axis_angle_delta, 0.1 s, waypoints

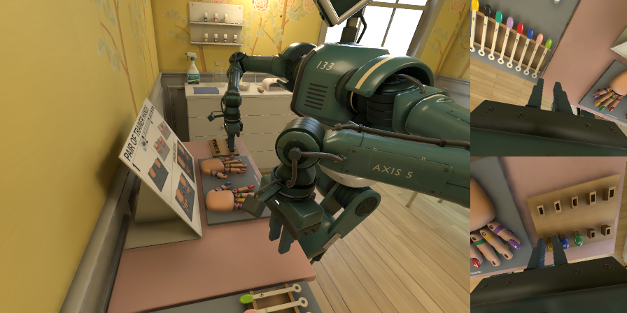R 304 -222 37, 0 -1 -100, -1 -100 1, 16. L 335 365 144, 0 -1 -100, 22 -97 1, 21. Base. Camera 495 621 488, -21 -84 -50, -97 22 4

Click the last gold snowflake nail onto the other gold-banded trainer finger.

right position: -0.8 0.0 0.0; rotation: 0.23 -0.62 0.75 0.3
left position: 0.0 0.0 0.0; rotation: 0.65 -0.07 -0.76 0.9
base: 0.0 0.0 0.0
